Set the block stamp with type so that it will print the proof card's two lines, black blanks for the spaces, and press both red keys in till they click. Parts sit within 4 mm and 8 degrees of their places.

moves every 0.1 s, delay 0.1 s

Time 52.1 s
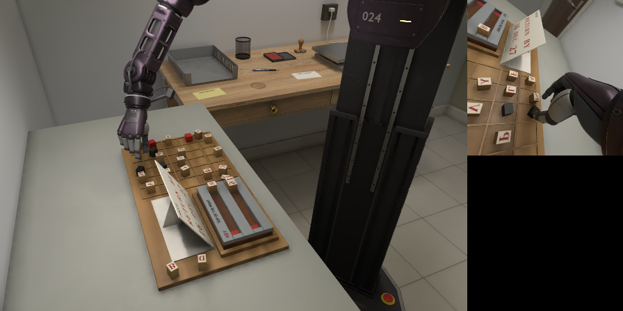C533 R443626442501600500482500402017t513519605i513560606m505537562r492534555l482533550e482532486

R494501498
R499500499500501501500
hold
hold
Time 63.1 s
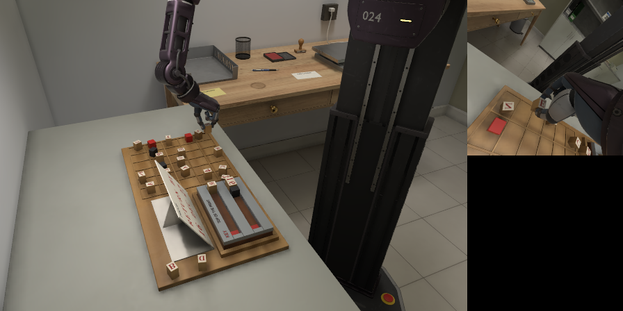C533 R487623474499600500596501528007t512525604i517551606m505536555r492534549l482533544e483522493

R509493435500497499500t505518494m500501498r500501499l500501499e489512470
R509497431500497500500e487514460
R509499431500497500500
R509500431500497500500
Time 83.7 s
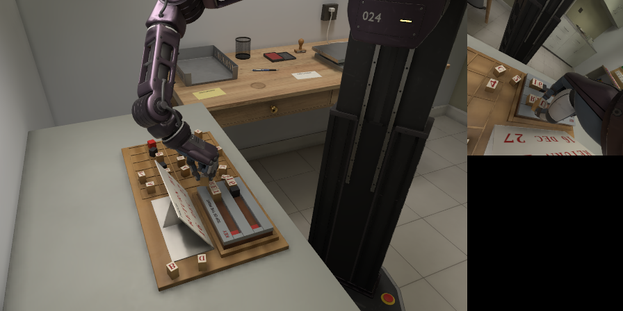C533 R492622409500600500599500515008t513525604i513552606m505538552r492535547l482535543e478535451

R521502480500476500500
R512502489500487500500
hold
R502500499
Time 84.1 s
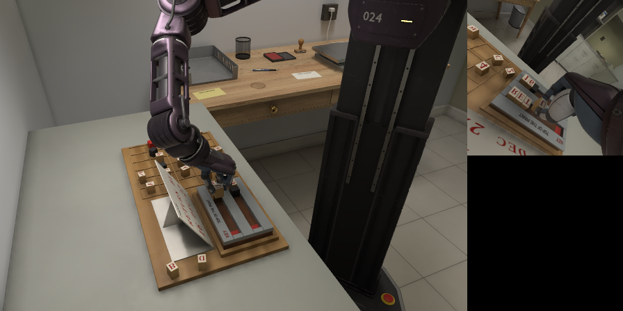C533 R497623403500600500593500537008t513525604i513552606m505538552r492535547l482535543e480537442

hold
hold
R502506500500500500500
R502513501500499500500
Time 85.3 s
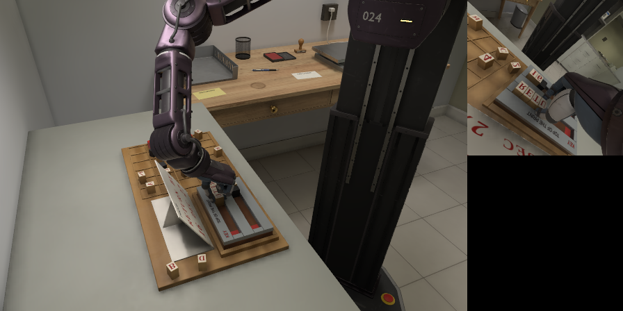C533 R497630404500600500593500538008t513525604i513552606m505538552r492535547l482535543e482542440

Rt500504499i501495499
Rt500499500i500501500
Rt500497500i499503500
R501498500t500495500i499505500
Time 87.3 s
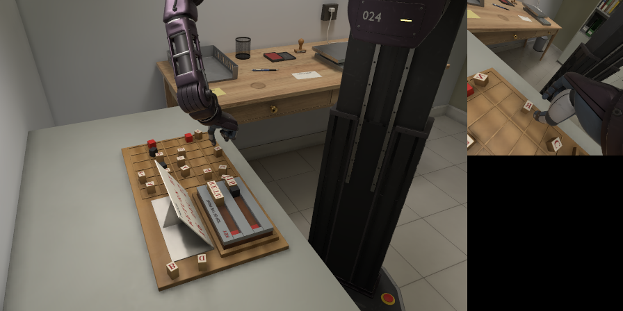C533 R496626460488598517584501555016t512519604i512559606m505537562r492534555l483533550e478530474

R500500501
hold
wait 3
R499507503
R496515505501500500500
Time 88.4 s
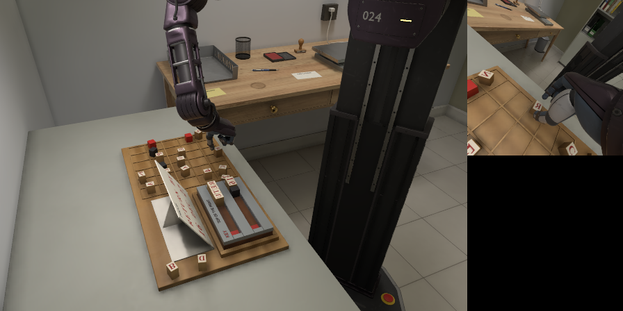C533 R494634463489598518584500555016t512519604i512559606m505537562r492534555l483533550e478534470

R501506500
R501503500t500504500i500494500
Rt500504500i500495500
Ri500498499
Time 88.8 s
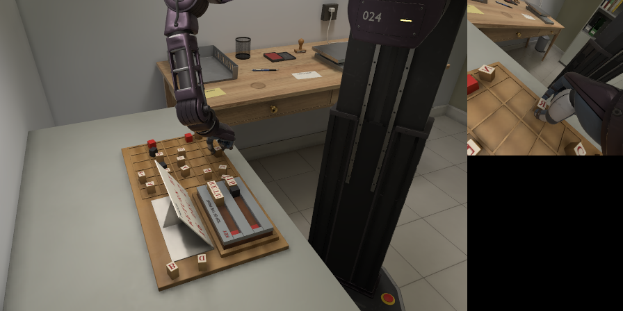C533 R494636463489598518584500555010t513523604i513554606m505537562r492534555l483533550e478536470

Rt500505499i501493498
Rt501511496i502486495m500500497r500500498l500500498
Rt502517494i503482493
R501497500r500500498l500500498
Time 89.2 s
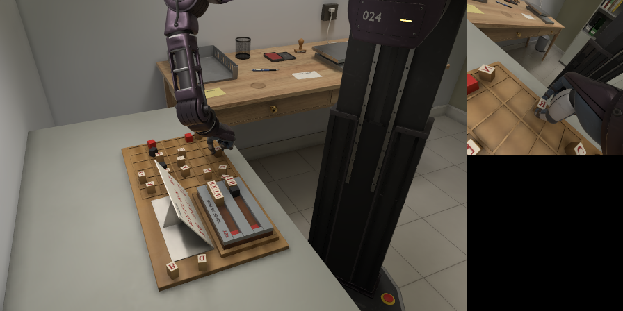C533 R494636463489598518584500555008t513524604i513552605m506537561r492534554l482533549e478536470

R501492500t502517495i503483494m500500497r500500498l500500498
R501485500r500500498
R501477499m500500497r500500498l500500498
R501472496500505500500
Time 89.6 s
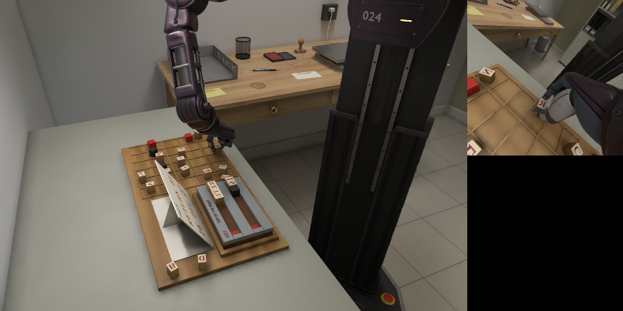C533 R494632463489598518584500555008t513524604i513551605m506537557r492534552l482533546e478532473

R501472490500514500500m500500497r499500498l500501498
R502478482500525500500
R502486475500537500500m500500498r500500498l500501498
R501493470500544500500
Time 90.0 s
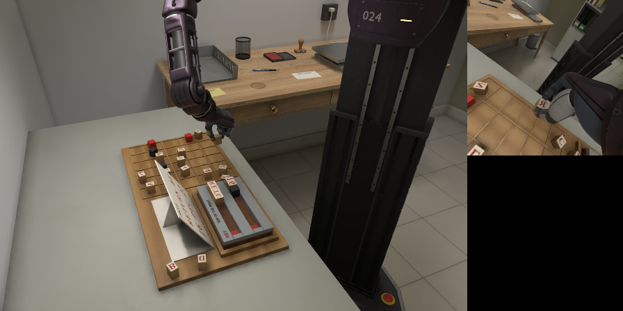C533 R495623459493598519594500534008t513524604i513551605m506537554r491534549l482534544e478527478

R501498468500547500500m500501498r500501498l500501499
R501499468500548500500
R502500469500548500500
R502500469499548500500
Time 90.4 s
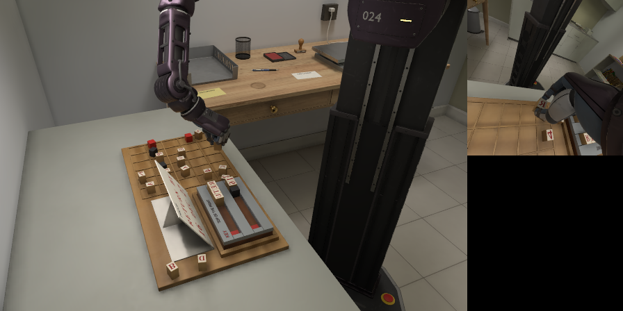C533 R495622446506598521596500472008t513524604i513551605m506538552r492535547l482535543e479527481

R502500469499547500500
R502500469499548500500
R503500469500548500500
R503500470500548501500
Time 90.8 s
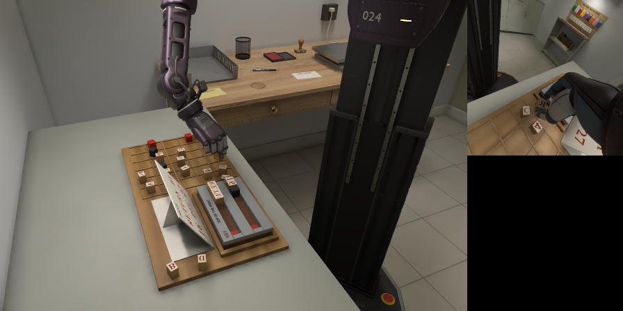C533 R496622434517598512560500420008t513524604i513551605m506538552r492535547l482535543e480527485

R504500470500548501500
R505500470499548500500
R505499468499548500500
R504498468499548501500e496508483
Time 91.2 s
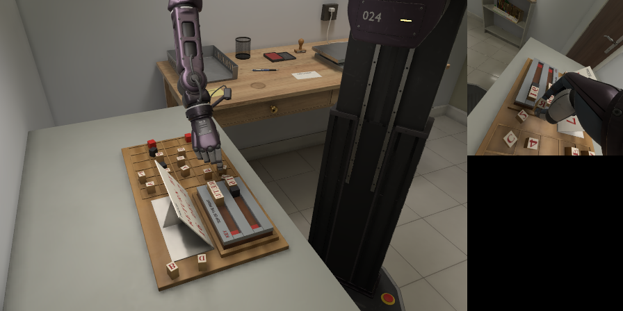C533 R497622422522598500499500400008t513524604i513551605m506538552r492535547l482535543e479526483

R504499469500547501500
R504500471501548500500
R505500470500547500500
R504500471500544501500
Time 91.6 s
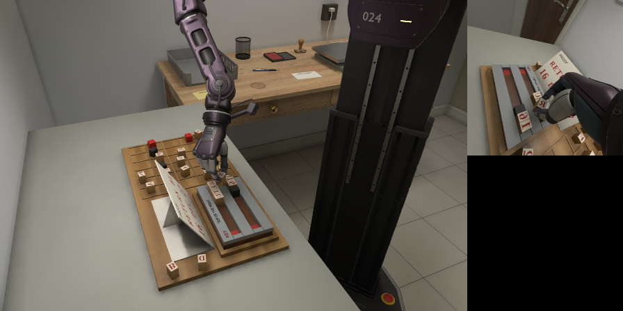C533 R497622410517598487439500421008t513524604i513551605m506538552r492535547l482535543e478533473

R504501474500540501500e504527460
R503502480500530501500e505521466
R503502487500518501500
R502502494500509501500
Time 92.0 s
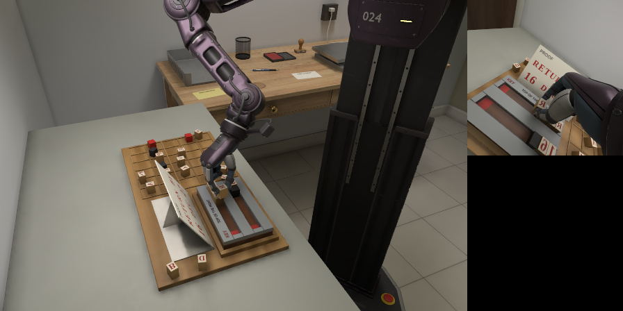C533 R498622401509598481409500458008t513524604i513551605m506538552r492535547l482535543e480542461

hold
hold
hold
hold
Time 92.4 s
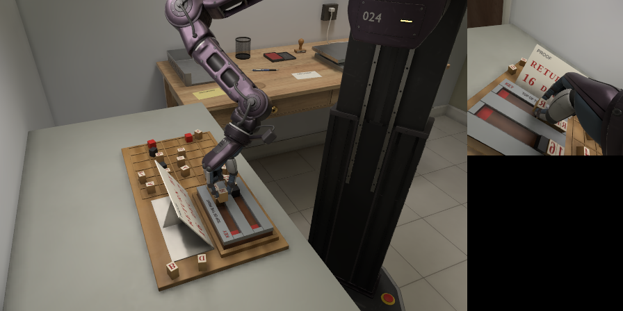C533 R499623400508598480407500463008t513524604i513551605m506538552r492535547l482535543e480543460

hold
R500500500
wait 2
Rt503518494r500501499
R501500500
hold
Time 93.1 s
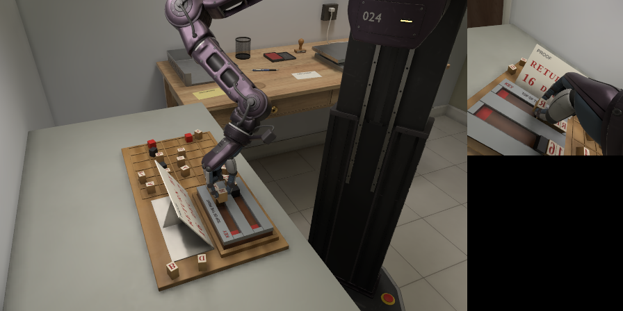C533 R498623400508598480407500463008t513524604i513551605m506538552r492535547l482535543e480543460

R501501500
R500506500
R499512501
R499516501
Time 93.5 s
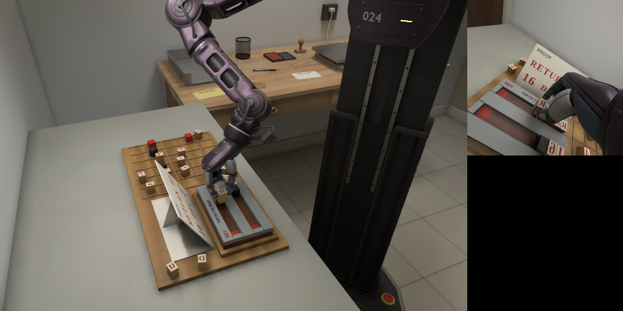C533 R498624400508598480407500463008t514524604i513551605m506538552r492536547l482535543e481544460

R500515501
R501511502
R500506502
hold
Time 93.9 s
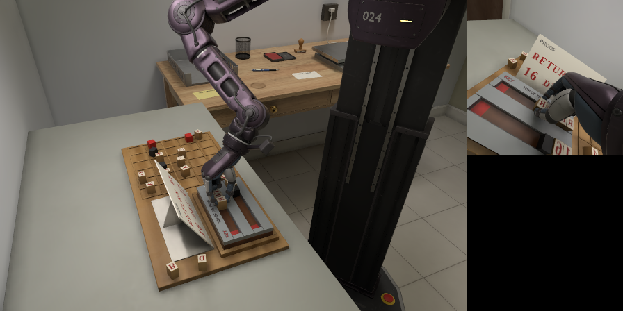C533 R498630401508598480407500463008t514524604i513551605m506538552r492536547l482535543e482546459

R500501501
hold
hold
hold
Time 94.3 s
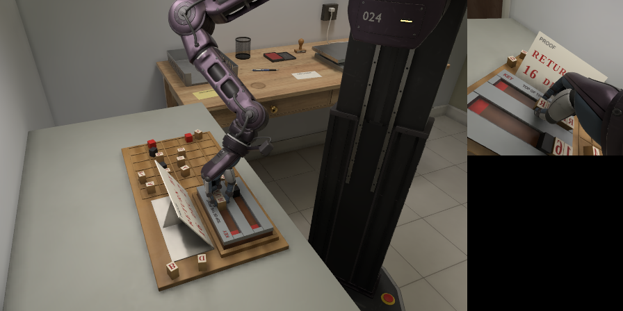C533 R497630401508598480407500463008t514524604i513551605m506538552r492536547l482535543e482546459

R501500500501500499500t500509497i501491497
Rt499500500i500499500
Rt500498500i500502500
Rt500496500i500504500
R501498500t500495500i500507500m500500502r500500501l500500501
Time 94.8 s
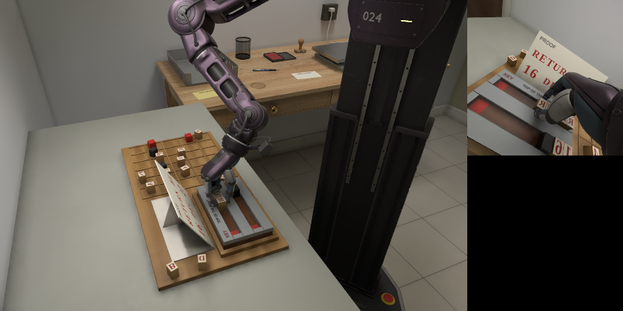C533 R498630401509598481407501463011t513522604i513553606m506538552r492536547l482535543e482546459

R501495500i500506500m500499505r500498505l500498504
R501488499t500499500i500503500m500499507r500499504l500499503
R502481497t500502500i500498499m499499508r500499507l501498506e496490499
R508476486504502502500t500507499i501492498m500500505r500500504l501499504
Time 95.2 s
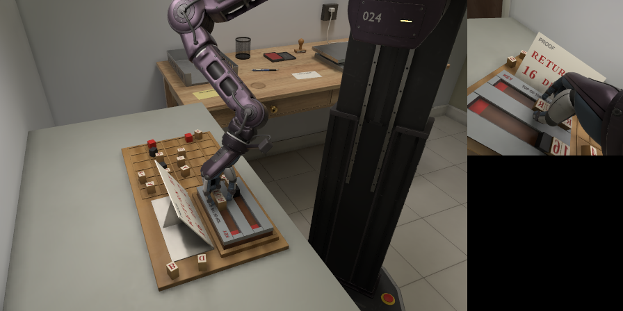C533 R498627401509598481407501463017t513518604i513559606m506537558r492534551l482534546e481544460

R516477473509504503500t500503500i500498500m500500503r500500504e498488451
R516485466512505504500t500505499i500496499m500500501r500500501e502473418
R506492466513506505500t499498501i499503501e509467415
R499496468514506506500t499498501e516472428
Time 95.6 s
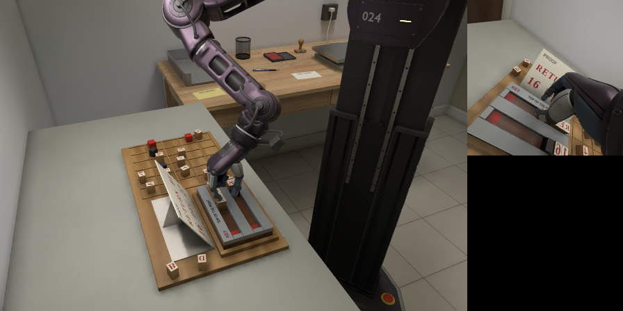C533 R502620392504600492406501467009t513524604i513554604m505536562r492534555l482533550e481536435

R499500468515507505500e522482440
R494506460518508506500e532492440
R488513450522509506500e543503441
R481515449522510505500e547513450
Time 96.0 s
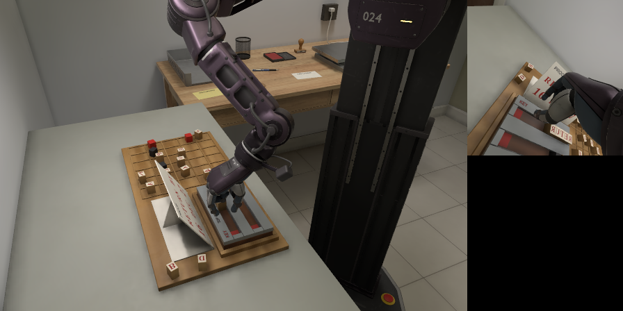C533 R499622379497599514403500477013t512521605i513557605m505536562r492534555l482533550e493533411

R479513458519509503500e544521464
R480508474512506502500e531519480
R485505488507503501500
hold
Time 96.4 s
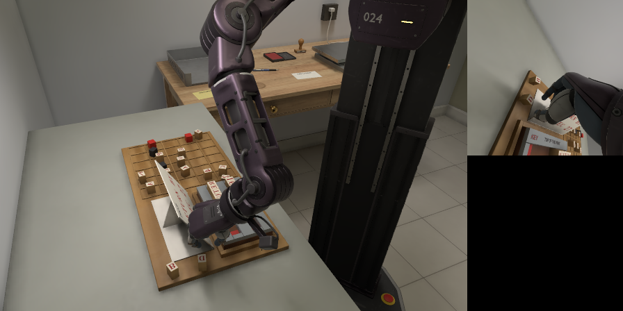C533 R491626364497593536401501488013t512521605i513557605m505536562r492534555l482533550e506539401

hold
hold
R500507501499500501500
R499514501499500502500
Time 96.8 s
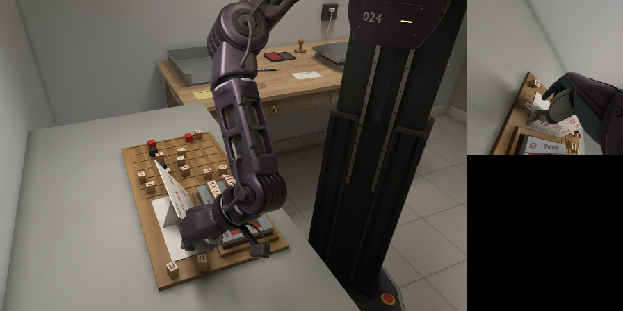C533 R490627364497593538401501488013t512521605i513557605m505536562r492534555l482533550e507540401

R500519501
R500518500
R501515501
R501510501t500507500i500495500
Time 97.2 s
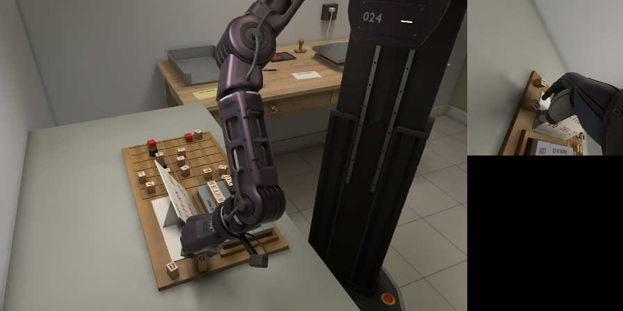C533 R489634364495593537401500488013t512521605i513557605m505536562r492534555l482533550e512547401

R501505500
R501503500t500506500i500494500
Rt500502499i500498499
Rt501508497i501492497m500500499r500500499
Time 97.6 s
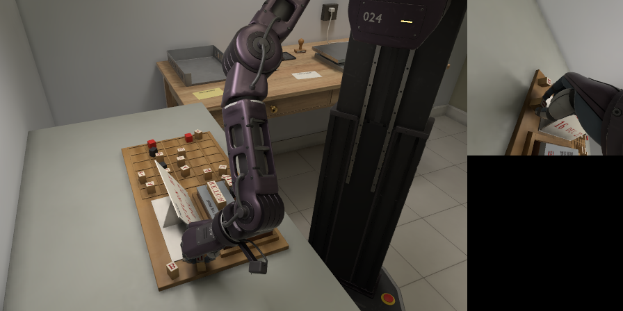C533 R489636364495593537401500488006t512526605i513553606m505536562r492534555l482533550e513549401

Rt502515495i503486495m500500497r500500497l500500498
Rt502518494i503483494
Rm500500497l501500498
Rt502517494m500500497r500500498l501500498
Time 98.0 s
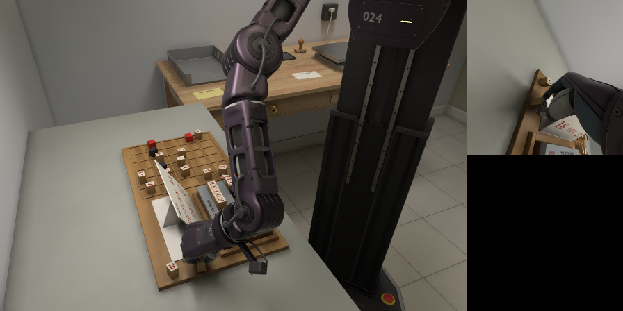C533 R489636364495593537401500488003t513528604i514551605m505537560r492534553l482533548e513549401

Rr500500498
R502499501m500500497r500500498l500500498
hold
Rm500500498r500500498l500500498
